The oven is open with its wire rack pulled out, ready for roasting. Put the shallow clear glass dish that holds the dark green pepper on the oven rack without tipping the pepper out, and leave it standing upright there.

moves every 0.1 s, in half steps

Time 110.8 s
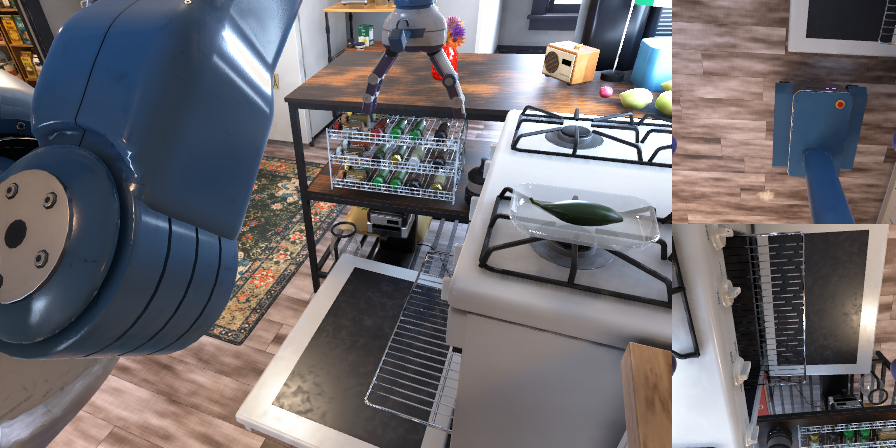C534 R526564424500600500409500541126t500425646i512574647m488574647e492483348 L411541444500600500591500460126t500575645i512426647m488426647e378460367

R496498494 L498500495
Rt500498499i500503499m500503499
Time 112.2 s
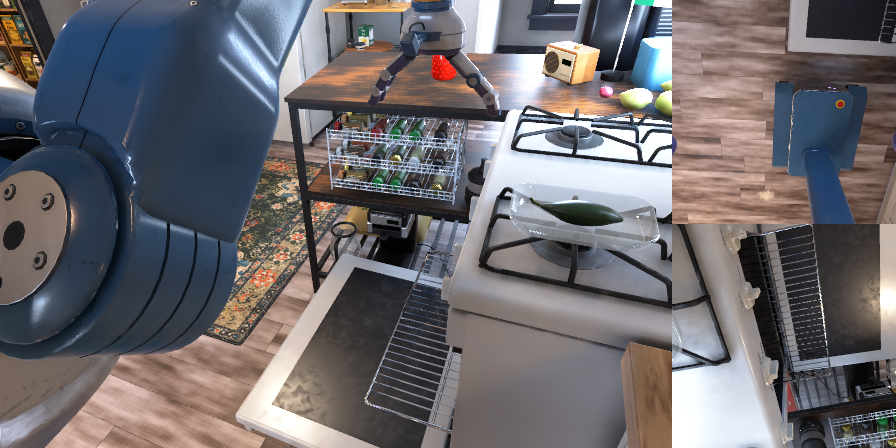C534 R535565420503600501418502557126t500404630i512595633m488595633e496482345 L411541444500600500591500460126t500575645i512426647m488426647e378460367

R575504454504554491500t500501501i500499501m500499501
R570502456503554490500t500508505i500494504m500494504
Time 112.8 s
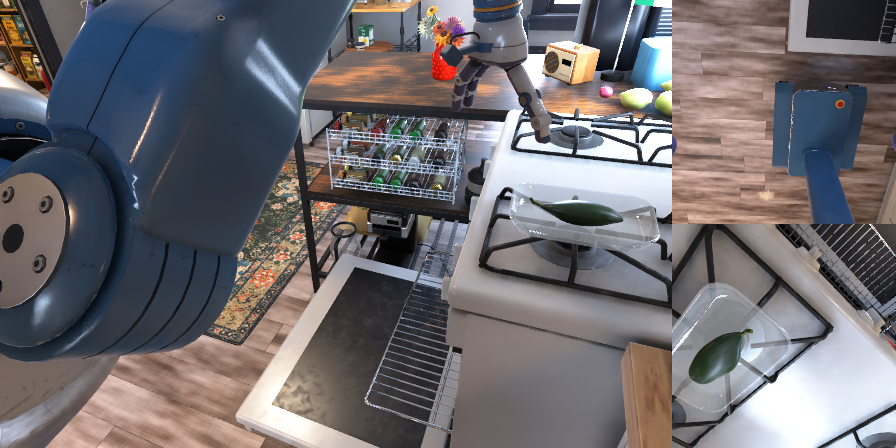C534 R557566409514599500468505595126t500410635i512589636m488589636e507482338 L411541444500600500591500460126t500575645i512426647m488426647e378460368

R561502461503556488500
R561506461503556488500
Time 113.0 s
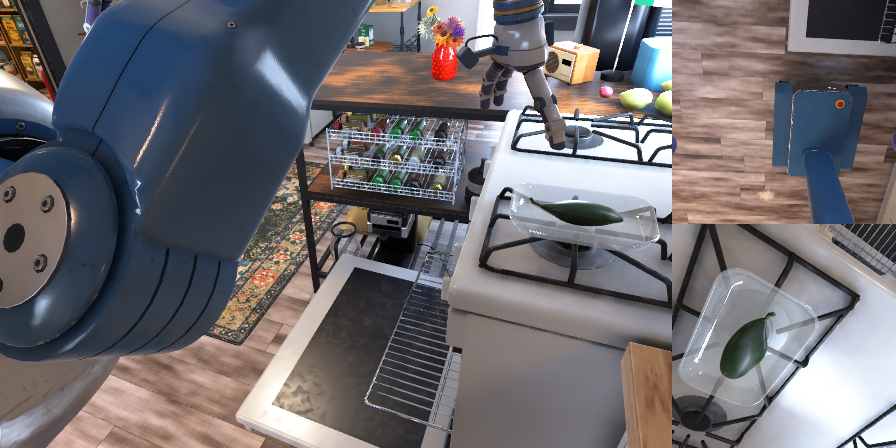C534 R565567405518598498489504599126t500407633i512591635m488591635e510483336 L412541444500600500591500460126t500575645i512426647m488426647e378460368

R564512460503556488500
R564518460503554490500
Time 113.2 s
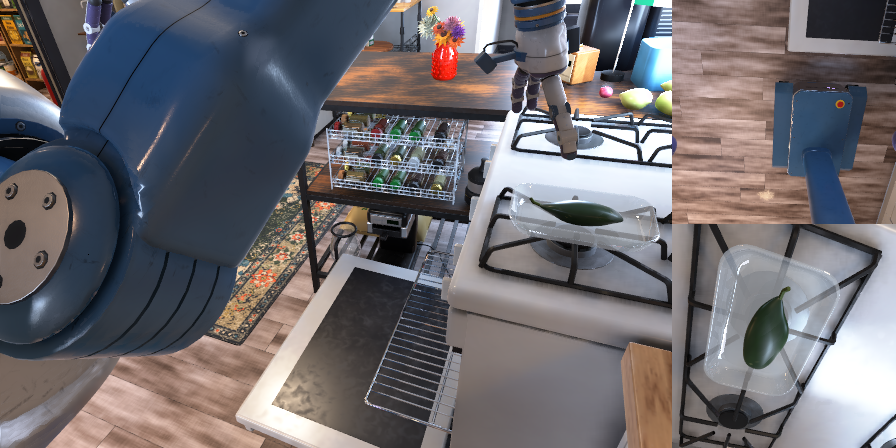C534 R572569402521598496510502599126t500407633i512591635m488591635e514486335 L411541444500600500591500460126t500575645i512426647m488426647e378460368

R558530461503550490500
R548538465503542490500
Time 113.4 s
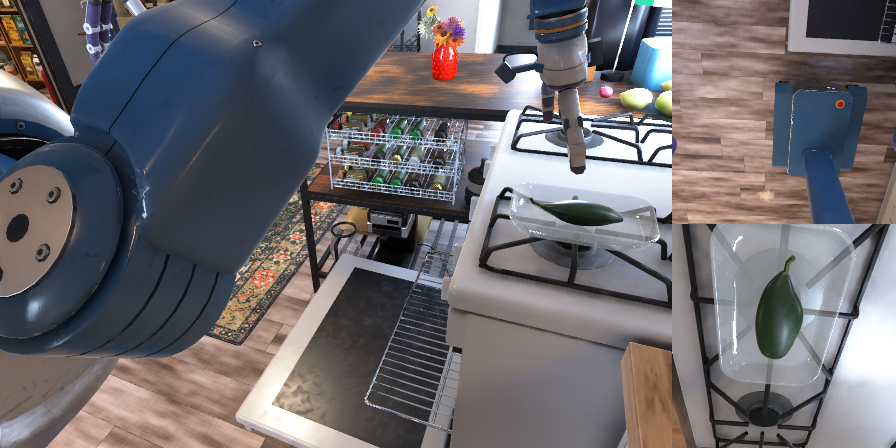C534 R579573399522597493528501596126t500407633i512591635m488591635e517489335 L412541444500600500591500460126t500575645i512426647m488426647e378460367

R530534474501530494500
R513526482500518496500
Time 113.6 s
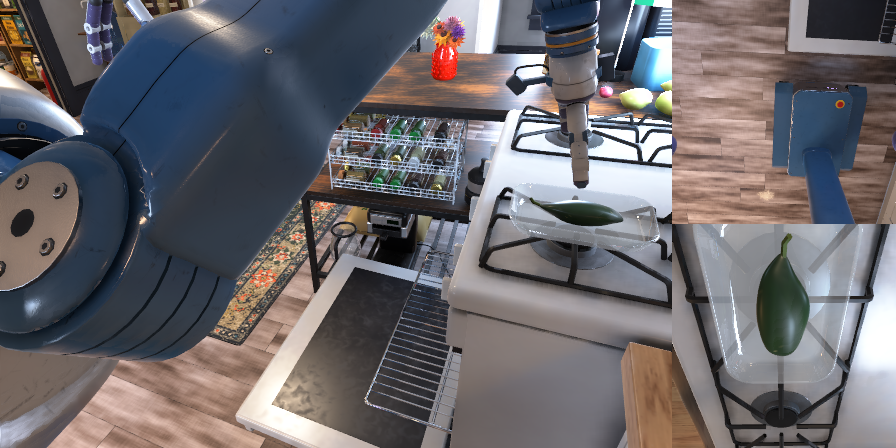C534 R582576397523597491537500593126t500407633i512591635m488591635e519493336 L412541444500600500591500460126t500575645i512426647m488426647e378460367

R503512488
R498502490
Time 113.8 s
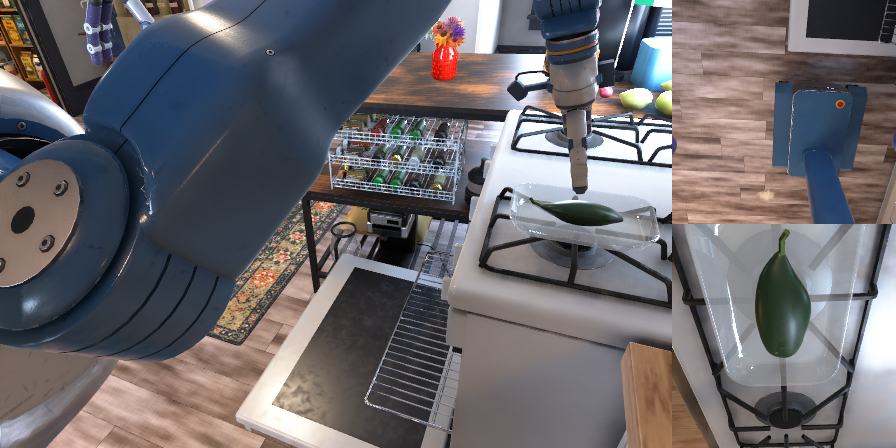C534 R582578397523597490539500592126t500407633i512591635m488591635e520494337 L412541444500600500591500460126t500575645i512426647m488426647e378460367

hold
hold
hold
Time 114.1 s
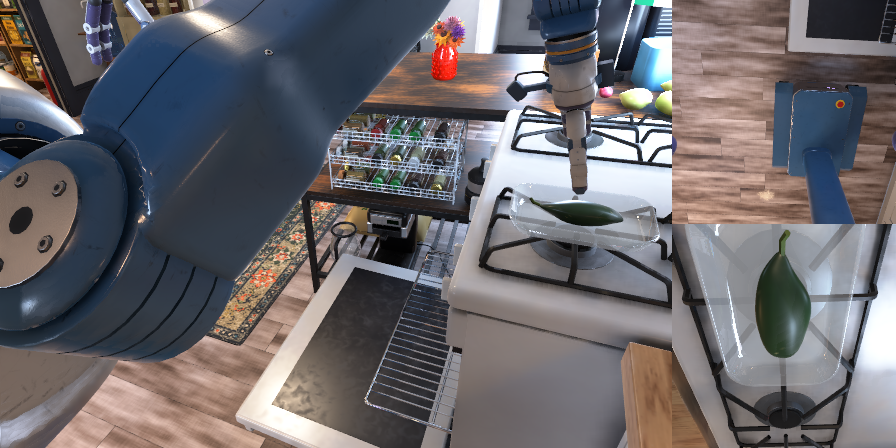C534 R582578397524597490538500592126t500407633i512591635m488591635e520494337 L412541444500600500591500460126t500575645i512426647m488426647e378460367

hold
R496496489
R496494489
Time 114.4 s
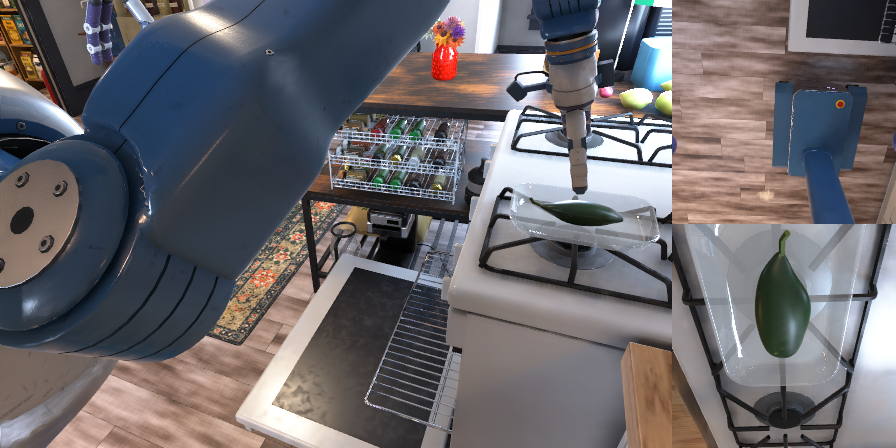C534 R582578397524597490538500592126t500407633i512591635m488591635e520494337 L412541444500600500591500460126t500575645i512426647m488426647e378460367

hold
hold
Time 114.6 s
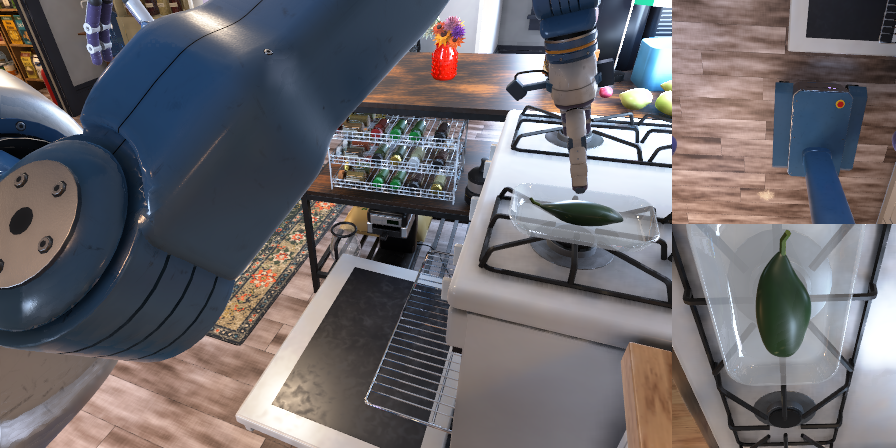C534 R582577397524597490538500592126t500407633i512591635m488591635e520494336 L411541444500600500591500460126t500575645i512426647m488426647e378460367

hold
R502520487500504500500t500504503i500496504m500496504
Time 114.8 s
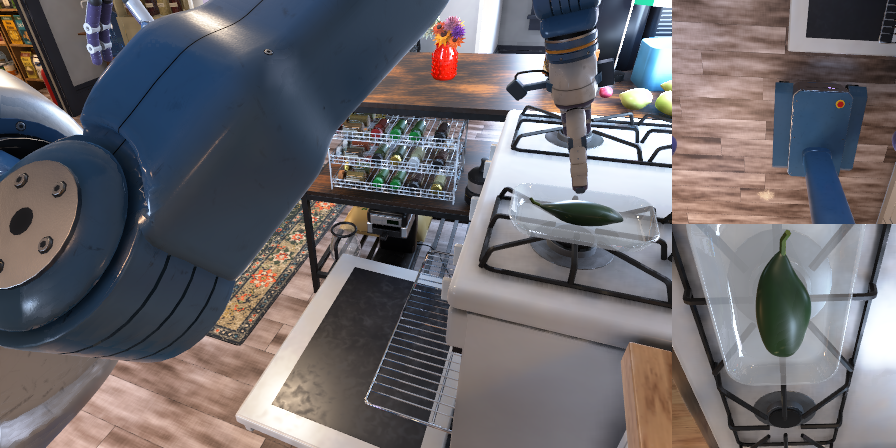C534 R582578397524597491538500592126t500407633i512591635m488591635e520494336 L411541444500600500591500460126t500575645i512426647m488426647e378460367

R505546485
R510562483499504497500t500504503
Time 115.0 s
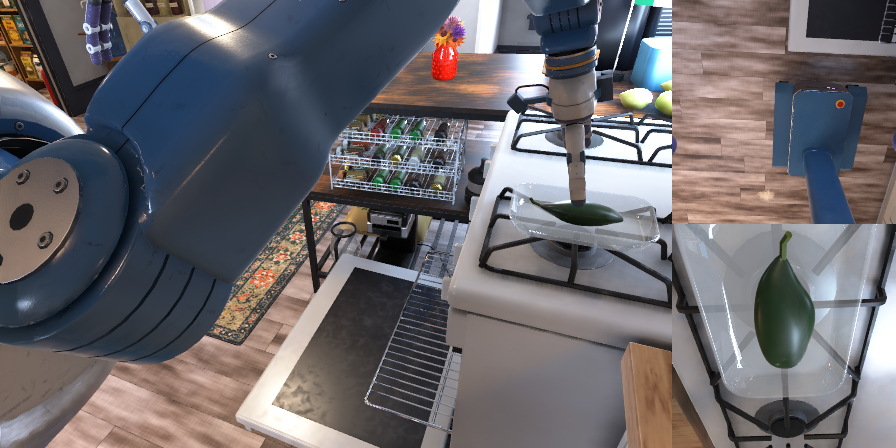C534 R583584396523597490540500592126t500410636i512589638m488589638e521496337 L411541444500600500591500460126t500575645i512426647m488426647e378460367

R514568480499504497500t500503503i500493504m500493504
R511560481t500503503i500493505m500493505
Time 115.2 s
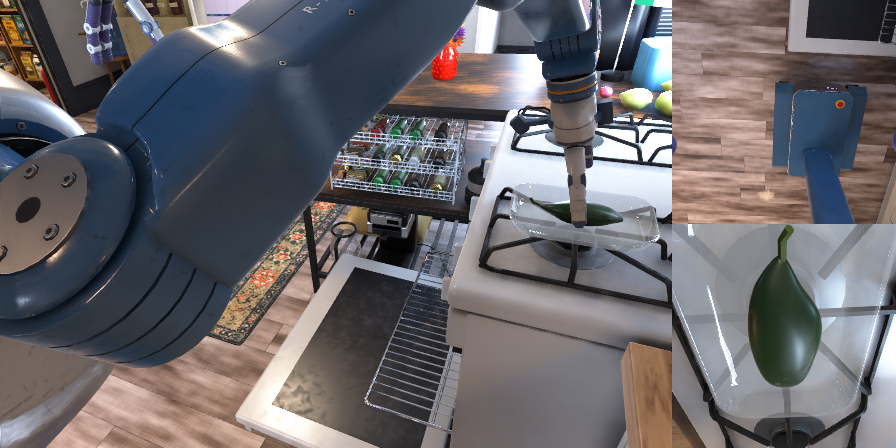C534 R585592395524597489541500591126t500412637i512586640m488586640e522500339 L412541444500600500591500460126t500575645i512426647m488426647e378460367

R507550481500502500500t500504503i500494504m500494504
R503534484t500506504i500495503m500495503
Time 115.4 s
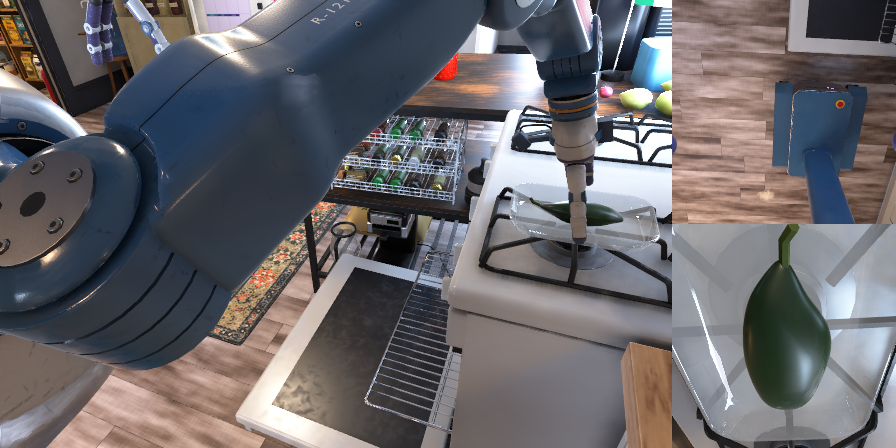C534 R586597394523597489541500591126t500414639i512582642m488582642e523504340 L412541444500600500591500460126t500575645i512426647m488426647e378460367

R502522487t500506504i500493504m500493504
R499510488t500505503
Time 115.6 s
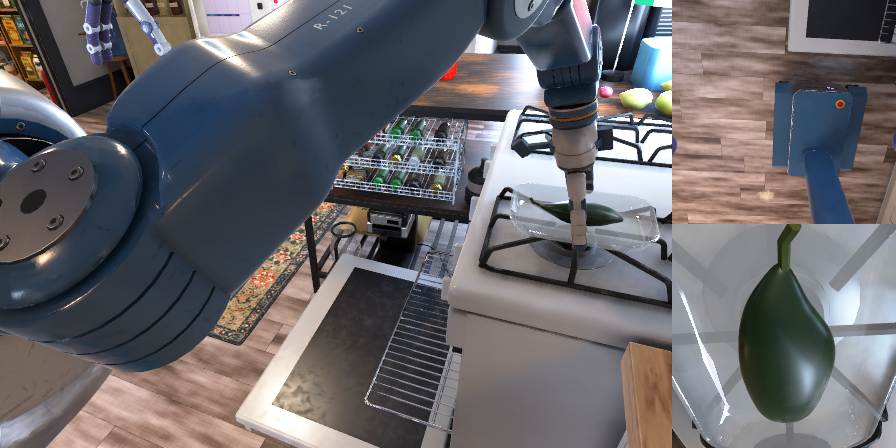C534 R586600394523597489541500591126t500418642i512579644m488579644e524506340 L411541444500600500591500460126t500575645i512426647m488426647e378460367

Rt500505503i500495503m500495503
Rt500505503i500494502m500494502
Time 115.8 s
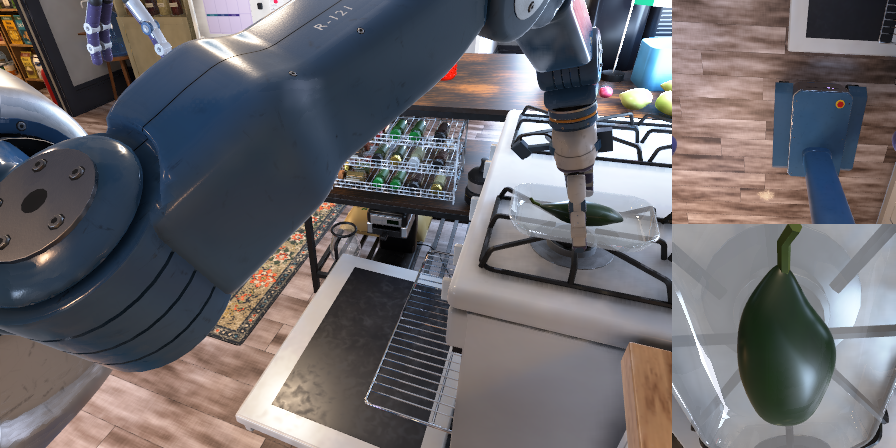C534 R586600394523597490541500591126t500420643i512576646m488576646e524506340 L412541444500600500591500460126t500575645i512426647m488426647e378460367

Rt500504502i500494501m500494501
Rt500504502
Rt500502500i500502499m500497500
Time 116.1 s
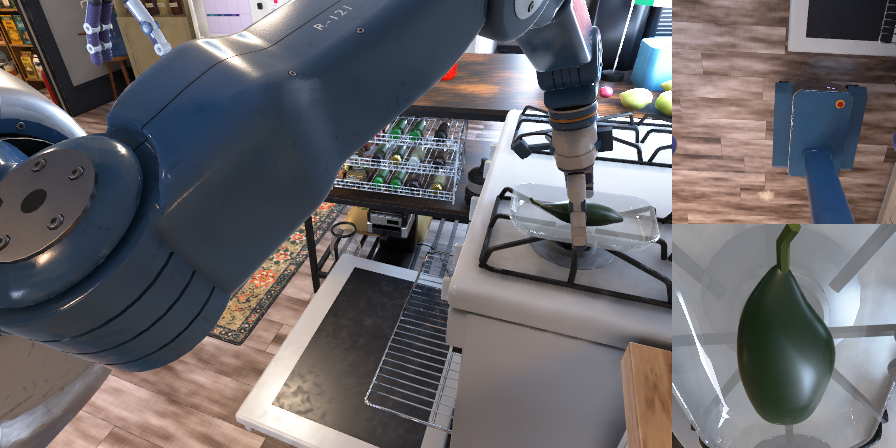C534 R586600394523597489541500591126t500423645i512573646m488571646e524506340 L412541444500600500591500460126t500575645i512426647m488426647e378460367

Rt500510504i500492503m500492503
Rt500521506i500482505m500483505
Rt500530507i500473506m500476506
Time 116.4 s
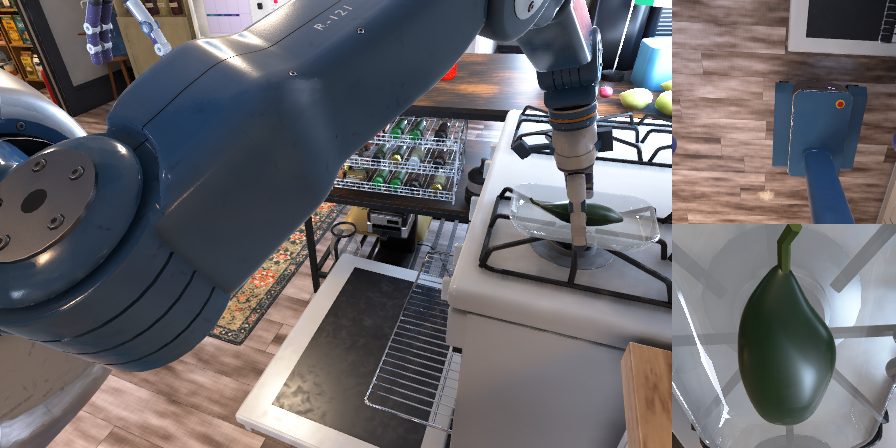C534 R586600394523597489541500591126t500425645i512571647m488570647e524506340 L411541444500600500591500460126t500575645i512426647m488426647e378460367

Ri500476505m500476505
Rt500531507i500475504m500474504
hold
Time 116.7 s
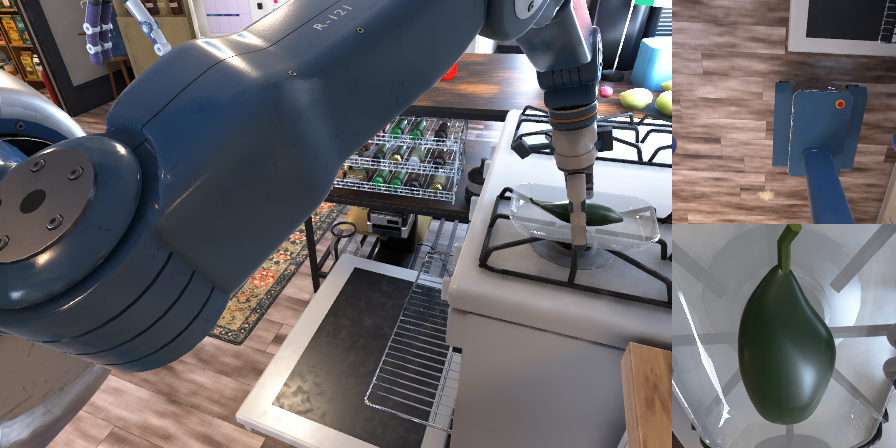C534 R586600394523597489541500591125t500426646i512568647m488569647e524506340 L411541444500600500591500460126t500575645i512426647m488426647e378460367

R497496488
R497488488
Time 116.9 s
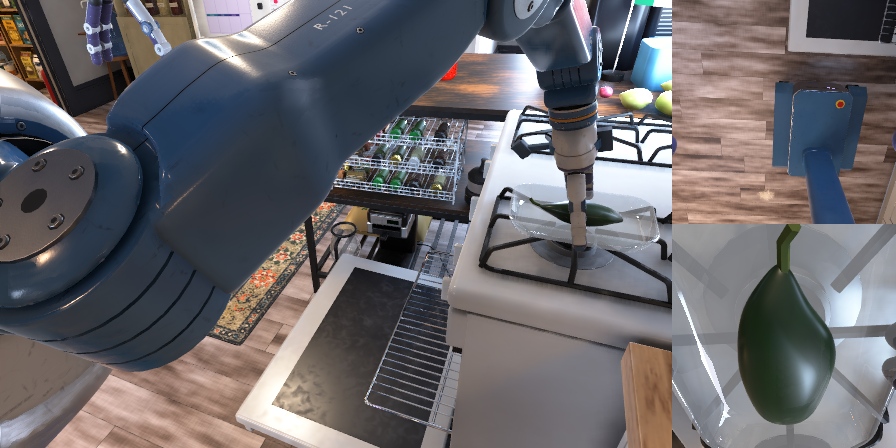C534 R586600394523597489541501591125t500426646i512567647m488568647e524506340 L412541444500600500591500460126t500575645i512426647m488426647e378460367

R498474490
R494450495
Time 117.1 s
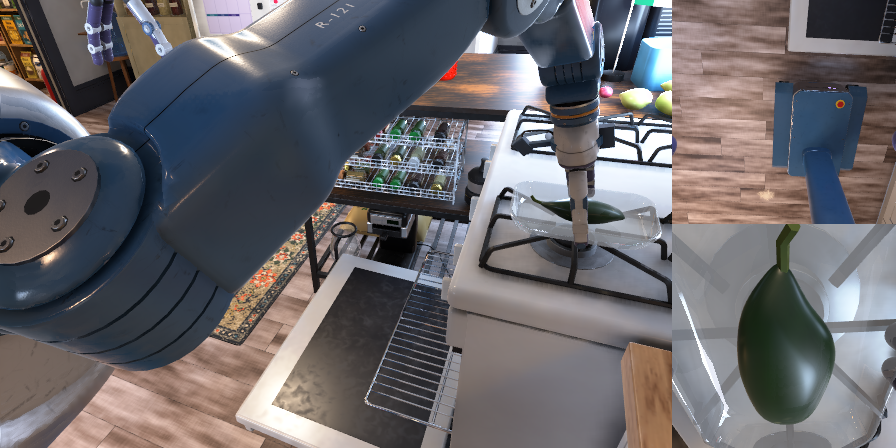C534 R587597395523597489541500591125t500426645i512567647m488568647e524505340 L412541445500600500591500460126t500575645i512426647m488426647e378460367

R483432498
R457430511i500479504
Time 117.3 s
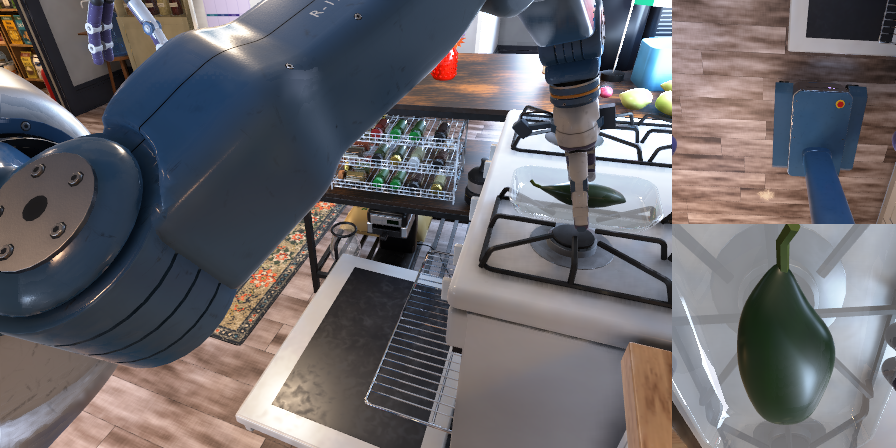C534 R585590396524597490541499591125t500426645i512567647m488568647e523501339 L412541444500600500591500460126t500575645i512426647m488426647e378460367

R432442525
R418466536
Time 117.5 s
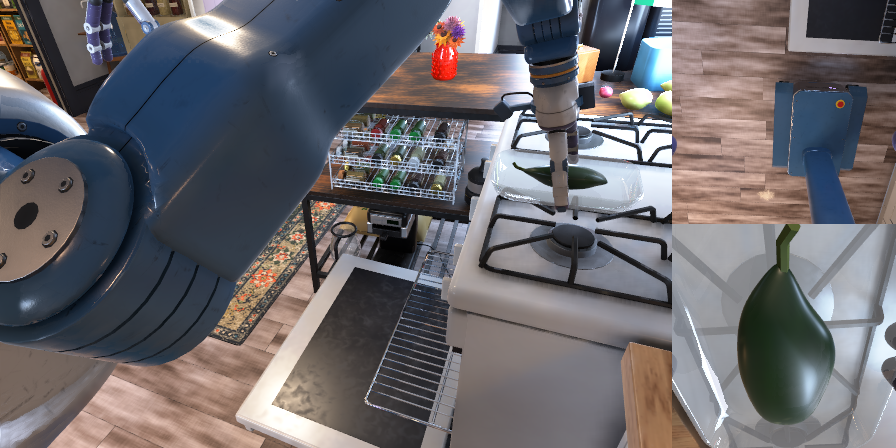C534 R577585400524597490541499591125t500426645i512567647m488568647e519497340 L412541444500600500591500460126t500575645i512426647m488426647e378460367

R411488542
R413498543
